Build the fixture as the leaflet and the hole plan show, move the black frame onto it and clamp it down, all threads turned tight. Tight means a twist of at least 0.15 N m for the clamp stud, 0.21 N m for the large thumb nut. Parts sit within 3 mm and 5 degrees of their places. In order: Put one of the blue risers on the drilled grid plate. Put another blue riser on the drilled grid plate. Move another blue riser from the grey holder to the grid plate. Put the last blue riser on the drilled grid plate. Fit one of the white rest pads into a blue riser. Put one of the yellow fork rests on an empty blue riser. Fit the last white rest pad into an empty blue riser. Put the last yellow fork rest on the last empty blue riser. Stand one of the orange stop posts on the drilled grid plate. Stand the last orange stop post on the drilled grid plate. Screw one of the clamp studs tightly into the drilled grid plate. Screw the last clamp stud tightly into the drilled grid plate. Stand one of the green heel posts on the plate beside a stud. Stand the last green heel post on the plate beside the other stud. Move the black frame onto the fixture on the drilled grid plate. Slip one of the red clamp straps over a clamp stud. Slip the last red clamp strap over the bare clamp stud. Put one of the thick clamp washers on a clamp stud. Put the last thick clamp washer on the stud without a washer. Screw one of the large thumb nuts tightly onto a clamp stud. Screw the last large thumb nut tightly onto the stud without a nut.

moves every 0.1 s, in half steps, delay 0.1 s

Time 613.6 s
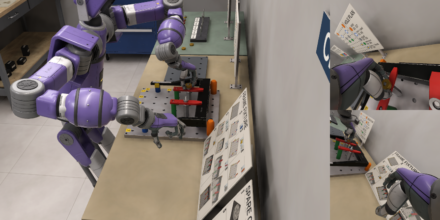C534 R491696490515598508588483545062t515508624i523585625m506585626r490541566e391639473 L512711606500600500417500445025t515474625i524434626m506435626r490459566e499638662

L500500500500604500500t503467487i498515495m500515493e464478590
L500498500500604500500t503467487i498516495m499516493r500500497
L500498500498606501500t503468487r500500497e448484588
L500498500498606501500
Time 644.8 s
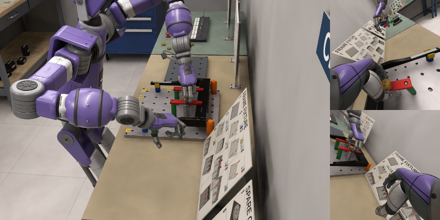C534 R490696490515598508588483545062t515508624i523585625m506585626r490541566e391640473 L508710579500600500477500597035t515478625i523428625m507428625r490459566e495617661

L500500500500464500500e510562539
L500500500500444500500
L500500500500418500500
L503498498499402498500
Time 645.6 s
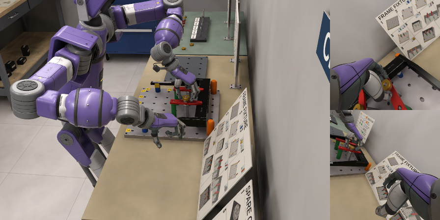C534 R490696490515599508588483545062t515508624i523585625m506585626r490541566e391640473 L509710579499600499402500519035t515478625i523428625m507428625r490459566e500637657

L497500499503394501500e502512400
L497502499503420501500
L497500499504466500500
L498502501503492501500
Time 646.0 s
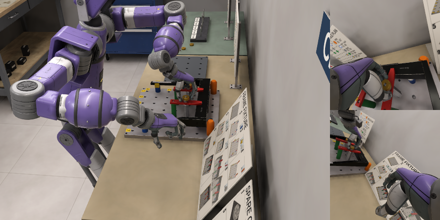C534 R490696490515598508588483545062t515508624i523585625m506585626r490541566e391640473 L509710579500600499411500455035t515478625i523428625m507428625r490459566e501640638

hold
L500500500
hold
hold
hold
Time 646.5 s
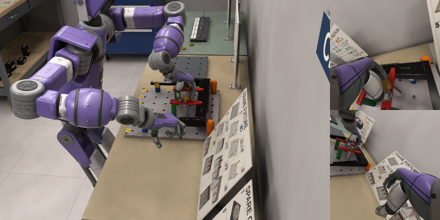C534 R490696490515598508588483545062t515508624i523585625m506585626r490541566e390640473 L508710579500600500411500454035t515478625i523428625m507428625r490459566e501640637

hold
L501500497t500496500i500503500m500504500
Lt500495500i500504500m500505500
L500500500t500495500i500504500m500505500
L498500501500502500500t500495500i500504500m500505500
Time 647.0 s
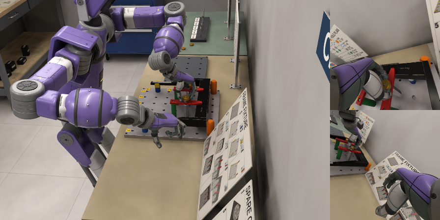C534 R490696490515598508588483545062t515508624i523585625m506585626r490541566e391640473 L509710578500600500411500454029t515475625i523431625m507432625r490459566e501640637

L500500500500506500500t500500499i500504500m500505500
L500500500500518500500i500504500m500501499
L500500500500552500500t500492498i500502499m500504498e501480539
L498500501500586500500t502479495i499507498m499508497r500500498
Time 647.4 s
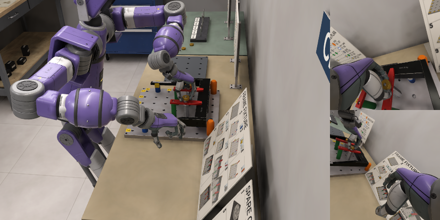C534 R491696490515598508588483545062t515508624i523585625m506585626r490541566e391640473 L508710579500600500407500464026t515475624i524434626m507433626r490459566e501640638

L499500503500604500500t503468489i498512496m499514494r500500497e495472592
L499500503498608501500t503467487i498514495m499516493
L502500503498608501500t501469487r500500497e483478599
L502500503498606501500r500500497
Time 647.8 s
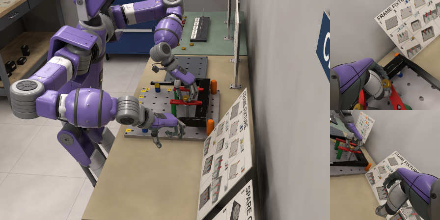C534 R490696490515598508588483545062t515508624i523585625m506585626r490541566e391640473 L508710579500600500408500539022t517471624i523435625m506434625r490459563e500635655

L501500502500602500500e480468559
L501500502500592500500t500470488r500500497
L501500502498578501500
L503500501498558501500
